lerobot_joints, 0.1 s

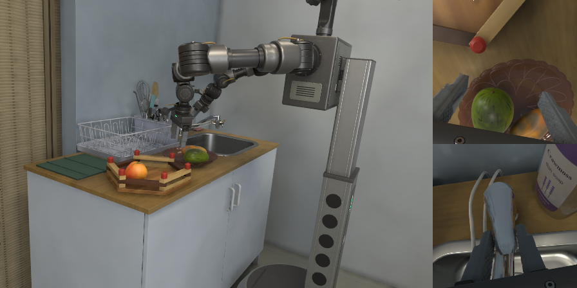R joints 86 15 -121 56 -33 -9 -49, 784 -202 970, 58 6 -81, 11 -99 0, 28. L joints 82 52 -97 106 -71 -12 21, 502 339 972, 13 -7 -99, 85 -51 15, 89. Torso joints 861. Base. Camera -288 1507 1311, 45 -86 -24, -87 -48 9
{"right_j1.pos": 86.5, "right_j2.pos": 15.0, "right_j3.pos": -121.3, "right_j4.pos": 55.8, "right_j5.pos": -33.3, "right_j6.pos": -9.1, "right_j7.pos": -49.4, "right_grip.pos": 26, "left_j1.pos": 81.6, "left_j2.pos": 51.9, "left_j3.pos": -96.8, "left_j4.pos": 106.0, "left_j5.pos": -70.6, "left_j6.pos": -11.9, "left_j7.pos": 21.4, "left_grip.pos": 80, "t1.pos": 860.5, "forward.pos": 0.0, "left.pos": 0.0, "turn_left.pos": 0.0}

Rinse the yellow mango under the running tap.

{"right_j1.pos": 86.1, "right_j2.pos": 14.8, "right_j3.pos": -121.4, "right_j4.pos": 55.2, "right_j5.pos": -32.9, "right_j6.pos": -8.9, "right_j7.pos": -49.6, "right_grip.pos": 0, "left_j1.pos": 84.3, "left_j2.pos": 40.5, "left_j3.pos": -100.8, "left_j4.pos": 103.0, "left_j5.pos": -71.8, "left_j6.pos": -9.4, "left_j7.pos": 19.0, "left_grip.pos": 80, "t1.pos": 863.5, "forward.pos": -0.1, "left.pos": 0.0, "turn_left.pos": 0.0}
